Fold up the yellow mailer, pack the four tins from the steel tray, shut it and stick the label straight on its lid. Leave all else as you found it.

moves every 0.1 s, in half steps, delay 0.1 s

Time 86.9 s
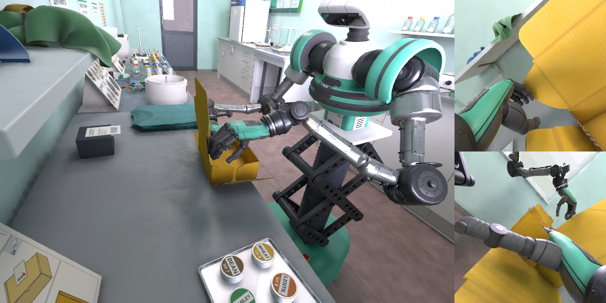C530 R500618453507589454536455418096t622501532i526642600m504653602r482645597l461622587e558590529 L503579383453588490586548519039t515480624i521426626m504426625r487425622l472424609e619579360

Li500499500e493550574
L494504499e491546577
Le488542581
Le488536585
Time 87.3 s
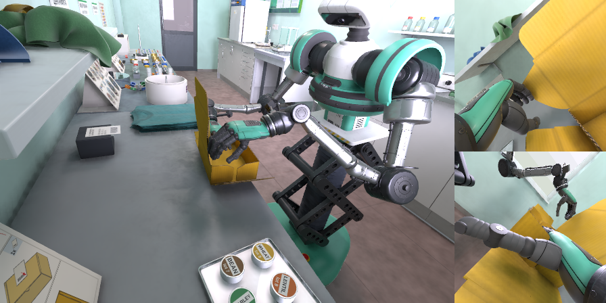C530 R500618453507589454536455418096t622501532i526642600m504653602r482645597l461622587e558590529 L503579383453588490586548519039t515480624i521426626m504426625r487425622l472424609e618589375

L496504500e488524565
Le494510532
Li500499499
L494504499500500498500
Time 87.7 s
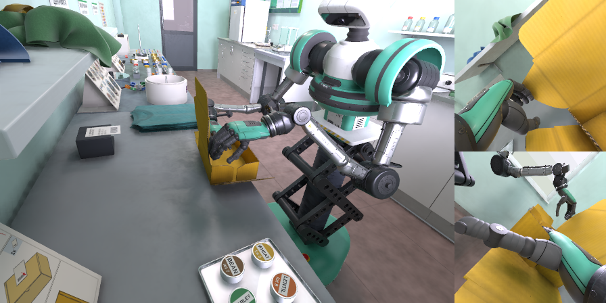C530 R500618453507589454537455418096t622501532i526642600m504653602r482645597l461622587e558590529 L503579383453588490586548519039t515480624i521426626m504426625r487425622l472424609e617595387

hold
L496504500i501498500
L519498494500514500500i501498501
L548490490500532502500
L564486484500546502500
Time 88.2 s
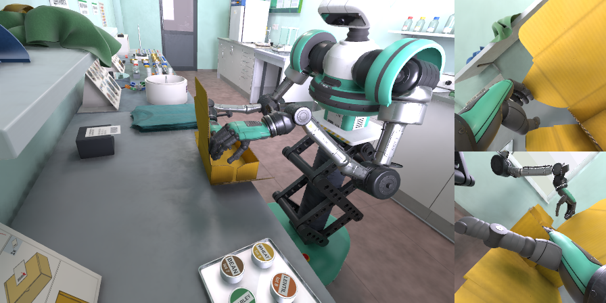C530 R500618453507589454537455418096t622501532i526642600m504653602r482645597l461622587e558590529 L505579383453588491586548516039t515480624i521426625m504426625r487425622l472424609e619594386

L565488480500552502500i500501500
L557494475500554502500i499502500
L550500472500556500500e561446431
L544504467500558498500e535452446
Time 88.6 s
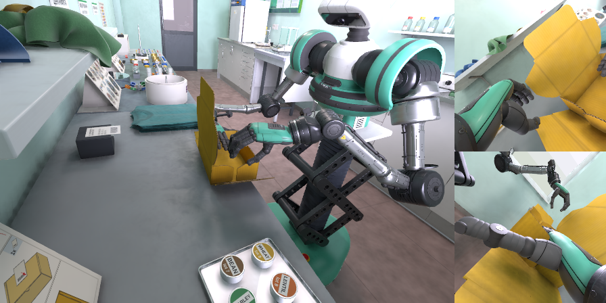C530 R500618453507589454537455418096t622501532i526642600m504653602r482645597l461622587e558590529 L518577379451587507586550486039t515480624i521426626m504426625r487425622l472424609e635587370

L541504463502560498500e511464459
L537506458502562498500e490472467
L535508458502562498500e471478470
L529510461502558500500
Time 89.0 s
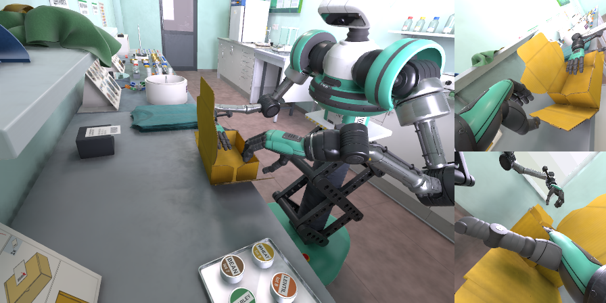C530 R500618453507589454537455418096t622501532i526642600m504653602r482645597l461622587e558590529 L528577373458587526574549453039t515480624i521426626m504426625r487425622l472424609e639579361

L522512466500554500500
L516532468500552498500
L512552467502552498500
L507572473504544500500
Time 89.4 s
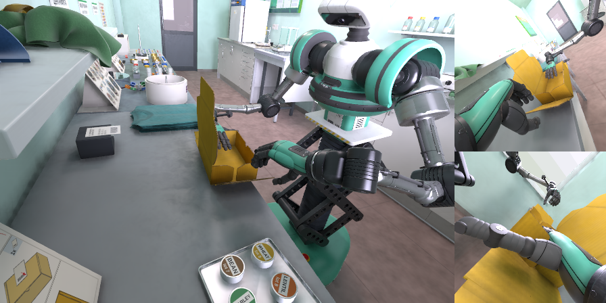C530 R500618453507589454536455418096t622501532i526642600m504653602r482645597l461622587e558590529 L534580366470587540550550429039t515480624i521426626m504426625r487425622l472424609e631575356

L505580478506536501500
L501568490504522500500
L496544502504508500500
L487532521504500500500
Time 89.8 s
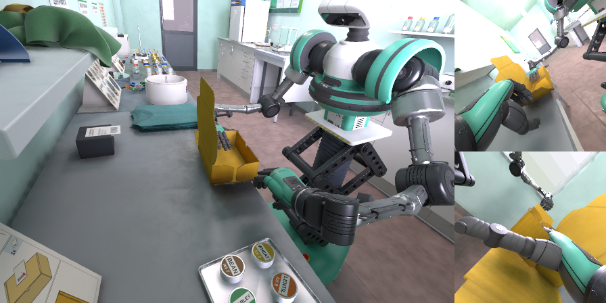C530 R500618453507589454537455418096t622501532i526642600m504653602r482645597l461622587e558590529 L537595362480585550530553421039t515480624i521426626m504426625r487425622l472424609e621575356

L481532538506500501500
L484524534506500501500
L490512515
hold
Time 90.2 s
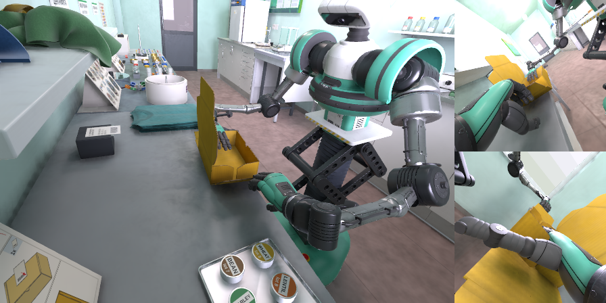C530 R500618453507589454537455418096t622501532i526642600m504653602r482645597l461622587e558590529 L535600368480582553529557423038t515480624i521426626m504426625r487425622l472424609e621578359

hold
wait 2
L496500500
L496498498
hold
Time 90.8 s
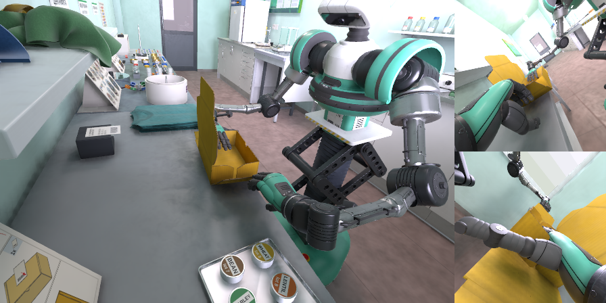C530 R500618453507589454537455418096t622501532i526642600m504653602r482645597l461622587e558590529 L535600368479582553529557423038t515480624i521426626m504426625r487425622l472424609e621578360

hold
hold
L479492508500504500500
L462480518500508500500
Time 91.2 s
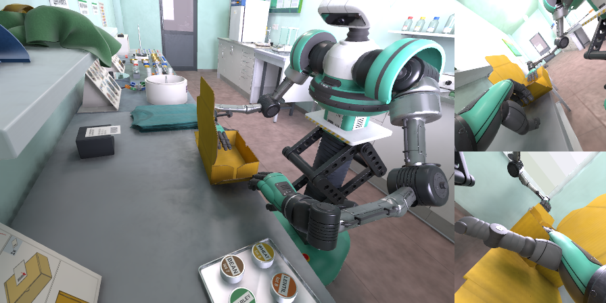C530 R500618453507589454537455418096t622501532i526642600m504653602r482645597l461622587e558590529 L534600368480582553529557423038t515480624i521426626m504426625r487425622l472424609e621578359

L453472525502510500500
L456470529502510500500
L463470536502506500500
L471468543504504500500
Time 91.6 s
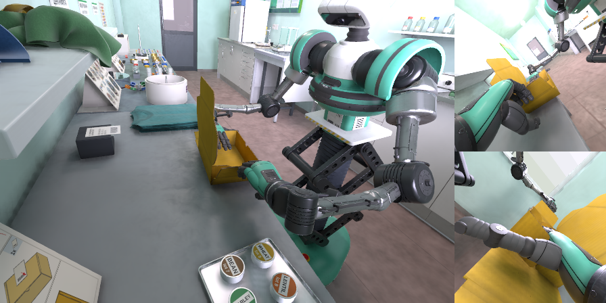C530 R500618453506589454537455418096t622501532i526642600m504653602r482645597l461622587e558590529 L526594373483582555523558422038t515480624i521426626m504427625r487425622l472424609e612577360

L476468549
L480468552506500501500
L481476554506500501500m499499500
L480486552506500501500
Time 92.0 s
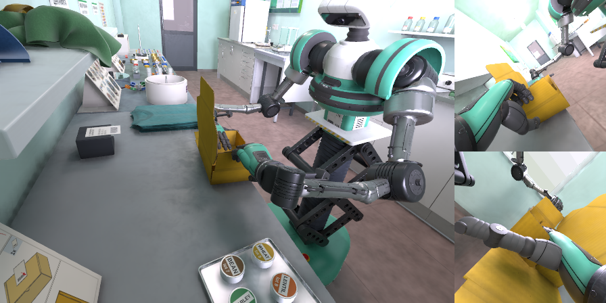C530 R500618453506589454537455418096t622501532i526642600m504653602r482645597l461622587e558590529 L523587384483580558522560423038t515480624i521426626m504427625r487425622l472424609e609578362

L480494552504500500500
L480498550506500501500
L482500548
L482504546504500502500m501498501
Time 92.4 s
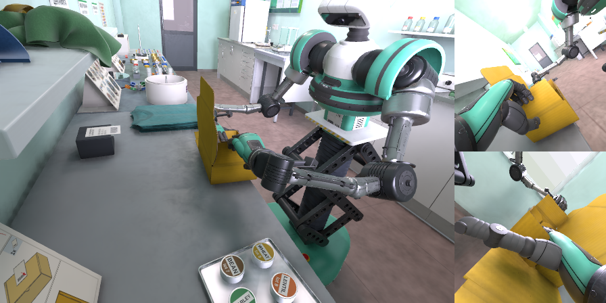C530 R500618453506589454536455418096t622501532i526642600m504653602r482645597l461622587e558590529 L520585394482578561521563425038t515480624i521426626m503427625r487425622l472424609e607581366

L483516542504500502500e500510514
R504528500 L483530540
R504508500 L486546533494498497500i500497500m500499500
R504488500 L489556527485498494500
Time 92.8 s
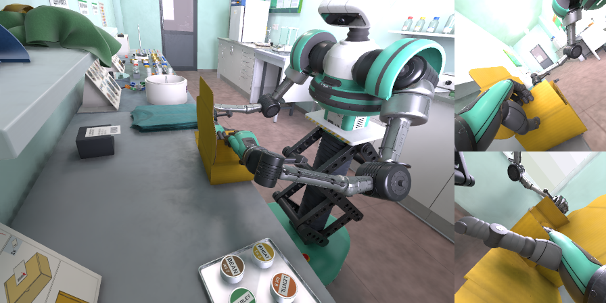C530 R500618453507589454536455418096t622501532i526642600m504653602r482645597l461622587e558590529 L517588403481576562521565427039t515480624i521427625m504425626r487425622l472424609e606583369

R502484498 L492552517473500491500i500499500
R500488500501502494500 L495540509465500490500
R499494508513504495500 L497528506461500489500i500501500m500503500
R496496516527508497500 L499522506461498489500m500504500
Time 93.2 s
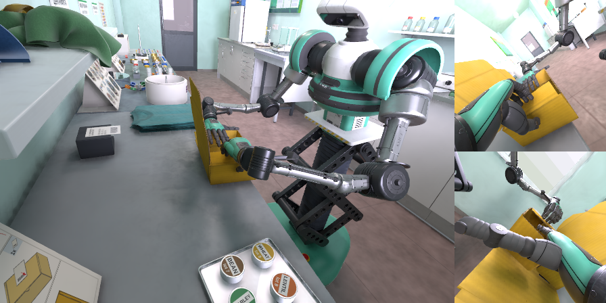C530 R501616453510589456534455417096t622501532i526642600m504653602r482645597l461622587e558590529 L516598405486588546524548416041t515481624i521425625m504423626r487425622l472424609e606583369

R494496517532512498500 L497514506463500489500
R494498517534512500500 L497512506465500490500m500503499
R494498515536508502500 L498508504465500490500m500503499
R494496513536504506500 L500506504465498490500
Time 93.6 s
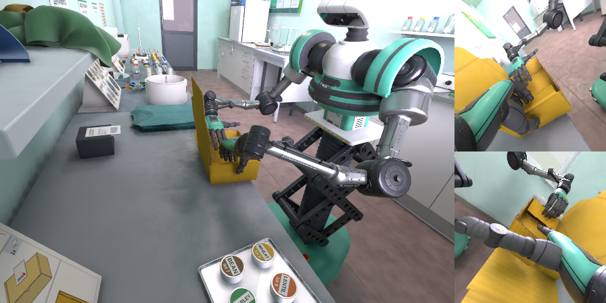C530 R500615458508597477527475407096t622501532i526642600m504653602r482645597l461622587e556588532 L516601406493597522527523406039t515480624i521426625m504426625r487425622l472424609e603579366

R497492512535502508500 L500508504467500490500
R497488508535500508500 L500516504473500491500m499501501
R499486506537500511500 L498532504483500494500
R497484506537500511500 L500544504
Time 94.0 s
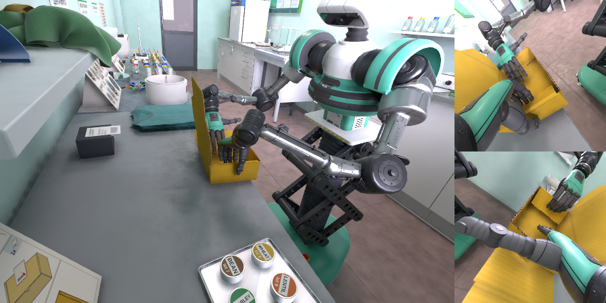C530 R499614461503600502527501404096t622501532i526642600m504653602r482645597l461622587e551585533 L516603406499600501528501404039t515480624i521426625m504427625r487425622l472424609e598576365

R500482504537500511500 L500534502m500501500
R500480504535500510500 L500514500
R500482504531500510500 L500502500
R498486504523500507500 Lm501500500
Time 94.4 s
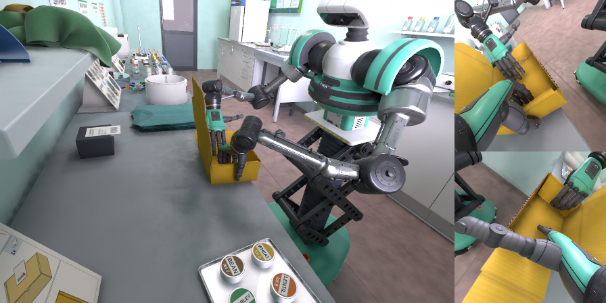C530 R498610463495596527525528407096t622501532i526642600m504653602r482645597l461622587e545581531 L516608406500600499528499404039t515481624i521426625m503427625r487425622l472424609e598577366

R500492502514500504500
R500500500
R500510500 Lt500499500
R500520502
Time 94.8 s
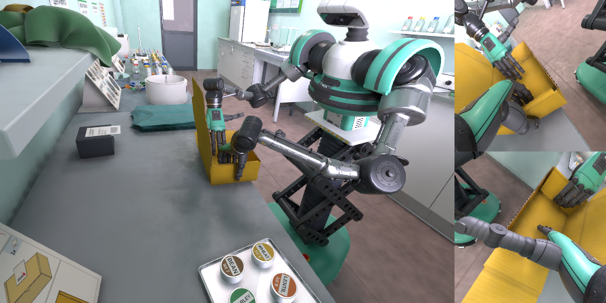C530 R498609464492593535525536410096t622501532i526642600m504655600r482645597l461622587e542579529 L516608406500600499528500404039t515481624i521426625m504427625r487425622l472424609e599577366

R500518502
hold
Lt501498500
hold
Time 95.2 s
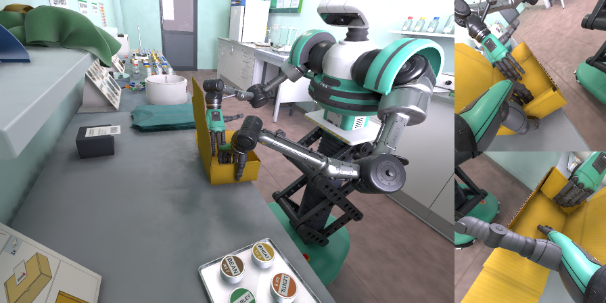C530 R498610464493594532525533409096t622501532i526642600m505656598r482645597l461622587e543579530 L516608406500600499528500404040t515481624i521426625m504427625r487425622l472424609e599577366

Lt501494500i500502500m500501500r500503500l500503500
L500502496t501482497i500509499m500505499r500506500l500506500
L501504494t503471492i500515497m500508498
R502510498 L501504494t503469489i500516495m500509497
L500504496t503470489i499515496m500509498r500502500l500502500
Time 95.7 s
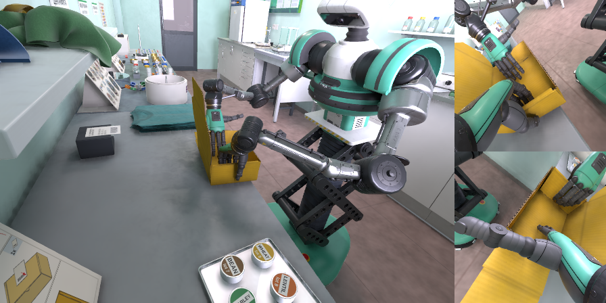C530 R498610464493594532525533409096t622501532i526642600m505656599r482645597l461622587e543579530 L516609405500600499528499404028t515475624i521432625m504431624r487431622l472429609e599577366

L500502498i499512497r500505500l500505500
L500502498i499513497
L500504496t503474490i500514495m500507498r500505500l500505500
L501506494t504473490i500515495m500508498r500504499
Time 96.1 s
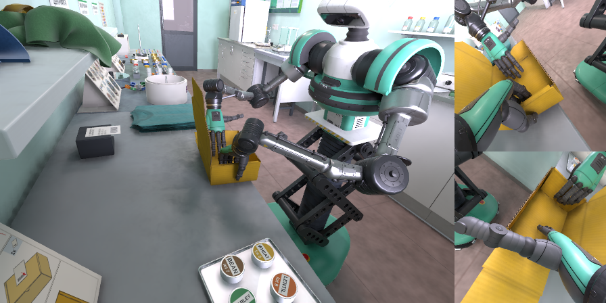C530 R498610464493594532525533409096t622501532i526642600m505656599r482645597l461622587e543579530 L516609404500600499528499404019t515469623i520436624m504435624r487435622l472433609e600577365

L501506492i500516495r501505498l500503500
L501508490t503475490
L501508490t503476490m500508498l500502500
L501508492
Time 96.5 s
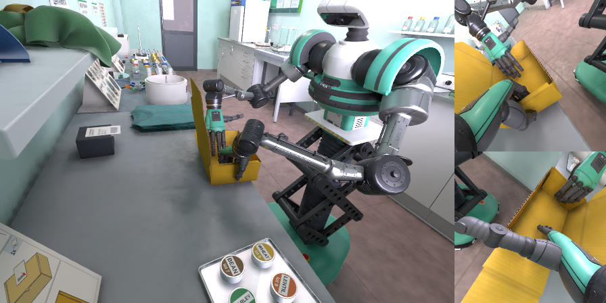C530 R498610464493594532525533409096t622501532i526642600m505656599r482645597l461622587e543579530 L517609403500600500528500404010t515464622i521439624m504438623r488438621l472437609e600577365

Lt503479492i499514496m500507498l500502500
hold
Lt503481492i499514495m501507497l500502500
Lt503480491i499515494m501509497l500502500
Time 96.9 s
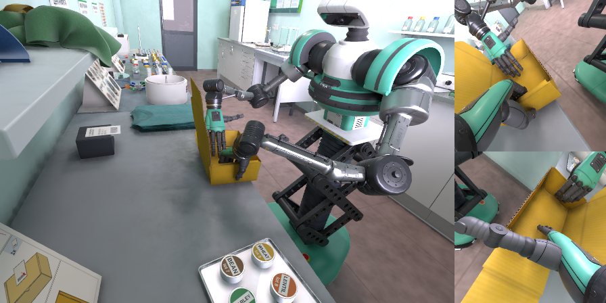C530 R498610464493594532525533409096t622501532i526642600m505656599r482645597l461622587e543579530 L517609402500600500528500404004t515460621i521441624m504441623r488439620l472439609e601576364

hold
hold
L498502498
hold
L498502498
Lt503479491m500509496l501502500
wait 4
Lt502480492i500514495l500502499
Lt501490497i500507498m500504498l500501500
Lt500500499i499500500m500500501l500499500
L498502498t500501500i499499500m500499500r500499500
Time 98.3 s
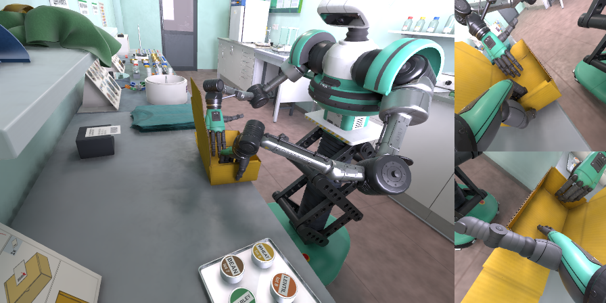C530 R498610464493594532525533409096t622501532i526642600m505656599r482645597l461622587e543579530 L517609402500600499528499404005t515461622i521442624m503441624r488440620l472441609e600576364

Lt500501500i500498500m500498500r500498500l500498500
Lt500501500i500498500r500497500l500497500
Lt500503500i500497500m500497500r500496500l500496500
R502510500 L500500500m500497500r500498500
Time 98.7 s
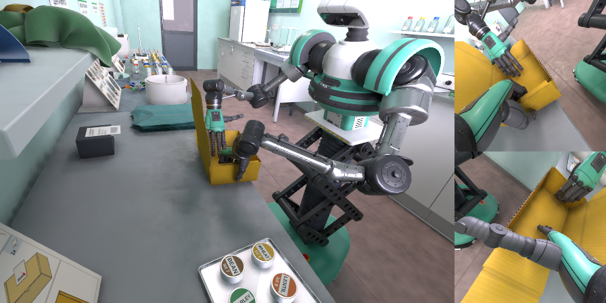C530 R498610464493594532525533409096t622501532i526642600m505656598r482645597l461622587e543579530 L517609402500600499528499404010t515463622i520439625m503439624r488437620l472438609e600576364

Lt500503500l500498500
Lt500504501i500499500m500498500r500499501l500494500
Lt500505502i501498501m500498501l500495500
L496500500499500508500t500505502i501498501r499498501
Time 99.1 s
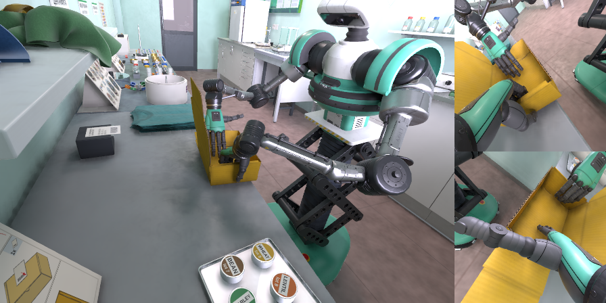C530 R498610464493594532525533409096t622501532i526642600m505656598r482645597l461622587e543579530 L517609402500600499528499404017t514468623i520437625m503435624r488435621l472433609e601576364

L494496497496500520500
L493492495492500529500t501502500i500499500
L492490497492500533500
L488492497492502535500
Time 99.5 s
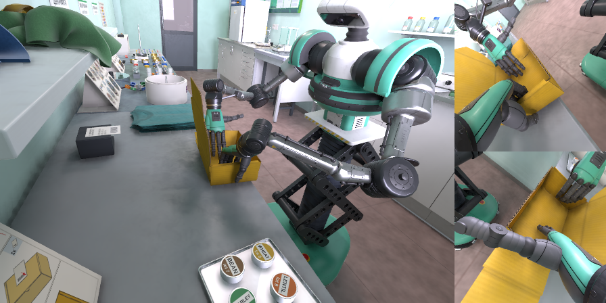C530 R498610464493594532525533409096t622501532i526642600m505656598r482645597l461622587e543579530 L515608401485599496528500404023t515472624i521435625m503434625r487434621l472431609e604577363

L486494496491502537500
L487498494491500539500
L487500494491500539500
L485502494491502537500
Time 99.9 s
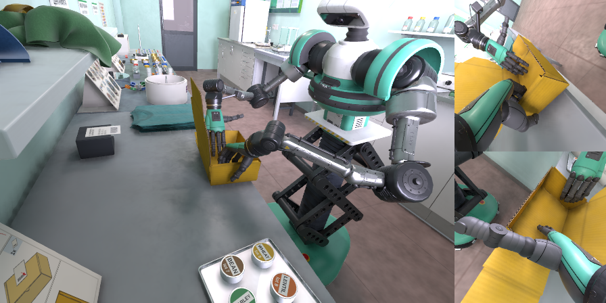C530 R498610464493594532525533409096t622501532i526642600m505656598r482645597l461622587e543579530 L512607400460591490527502404023t515473624i521434625m503434625r487433621l472431609e612579362

L483502494491502537500
L483504494492502535500
L485506494492502533500
L489504495495502524500
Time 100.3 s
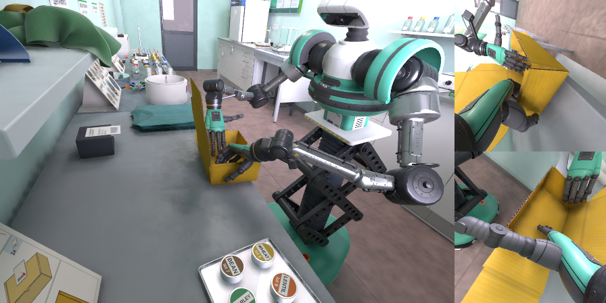C530 R498610464493594532525533409096t622501532i526642600m505656598r482645597l461622587e543579530 L508606399438577486526503403023t515473624i521434625m503434625r487433621l472431609e620581362

L494502497497500512500
L498500498500500504500
hold
hold
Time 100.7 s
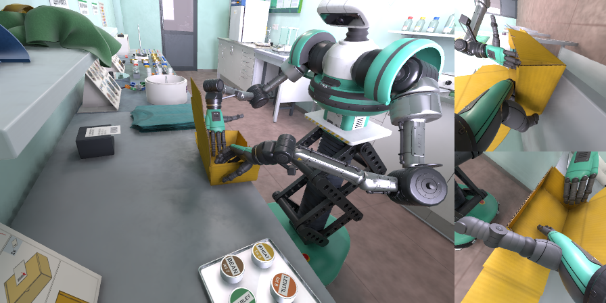C530 R498610464493594532525533409096t622501532i526642600m505656598r482645597l461622587e543579530 L506607399432571485525503403023t515473624i521434625m503434625r487433621l472431609e623581363

L498500500
hold
hold
L500500502
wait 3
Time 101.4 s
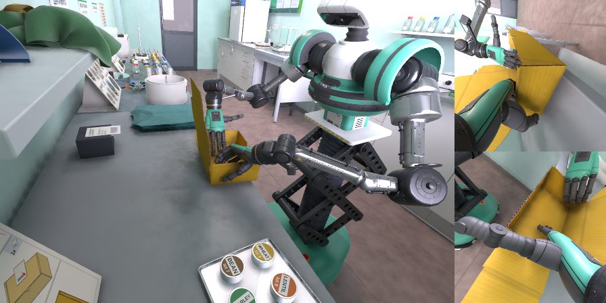C530 R498610464493594532525533409096t622501532i526642600m505656598r482645597l461622587e543579530 L506606399432571485525503403023t515473624i521434625m503434625r487433621l472431609e623582363

Lt500497500i500504500m501503500r500503500l500504500
Lt500496500i500505500m501505500r500504500l500506500
Lt500496500i500505500m500505500r500505500l500506500
Lt500496500i500505500m500505500r500505500l500505500
Li500503500
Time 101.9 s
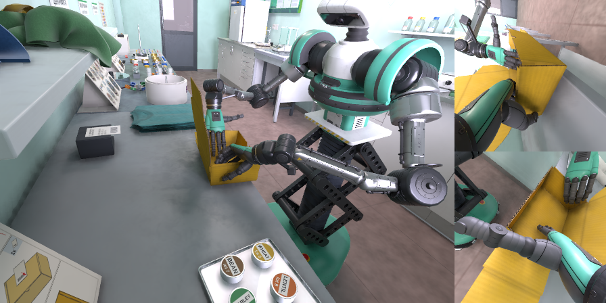C530 R498610464493594532525533409096t622501532i526642600m505656598r482645597l461622587e543579530 L506606399432571485525503403014t515469624i521439626m504439625r487438621l472437609e623582363

Lt500497500
L500504498t500498499i500503499m500501499r500506500l500505500
L500510498t500493498i500505498m500502499
L500514498t501489496i500508497m500503498r501502499
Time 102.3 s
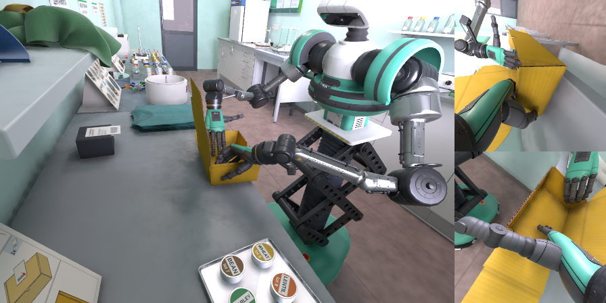C530 R498610464493594532525533409096t622501532i526642600m505657598r482645597l461622587e543579530 L506607399432571485525503403008t515465624i521442625m504441625r487443622l472442610e623582363

L500518498t501488496m500503499r501503499
L500522498t502488496l501502499
L500524498t503487496i499507498m500503499r500503499l501503499
L500526498
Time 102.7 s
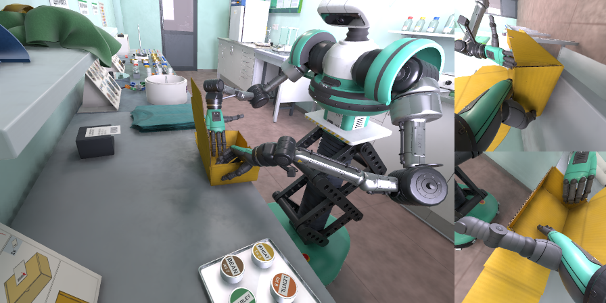C530 R498610464492594532524533409096t622501532i526642600m504657597r482645597l461622587e543579530 L507608399431570485525503403005t513463623i521444625m504443624r487443622l471443609e624582363

L500528498t505488496r500503499l502502499
L498528498t506489496i500506498
L498530498t504490497r501502499l502501500
L500530498t504491497i500505498
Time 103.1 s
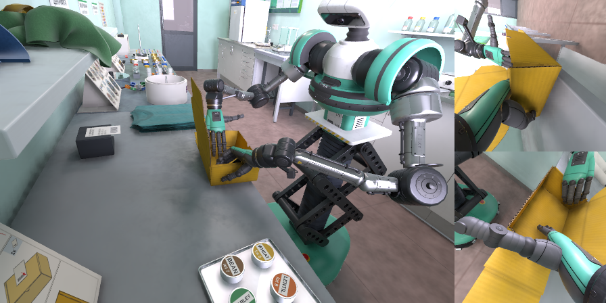C530 R498610464492594532524533409096t622501532i526642600m504657597r482645597l461622587e543579530 L506609399431570485525504403005t512464623i521444625m504443624r487444622l472444609e624582363

L500530498t504491498m500501500
Lr500501500
L498530496t504491498
L498530496i500504499
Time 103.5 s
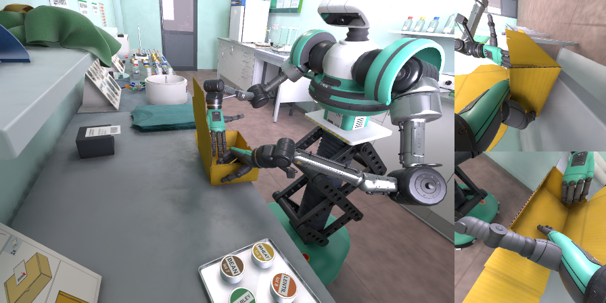C530 R498610464492594532524533409096t622501532i526642600m504657597r482645597l461622587e543579530 L507609399432572485525504403005t512464623i521444624m504443624r488443622l472443610e624582363

L498530496t504492498
L498530496r500502499
Lt504493498i500503499
L498530496t504494498
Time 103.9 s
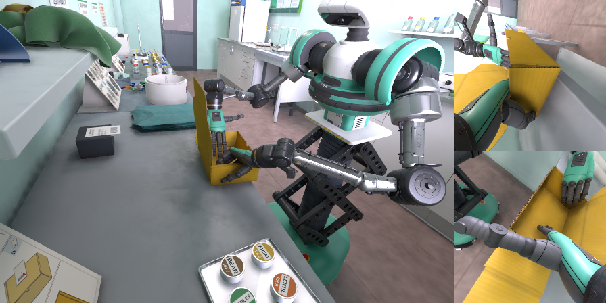C530 R498610464492594532524533409096t622501532i526642600m503657597r482645597l461622587e543579530 L507610399432572485525504403006t512464623i521444625m504443624r487444622l472443610e623582364

Lr500501500
Lt504494499
hold
L498526496t502495499i500502499l500501500
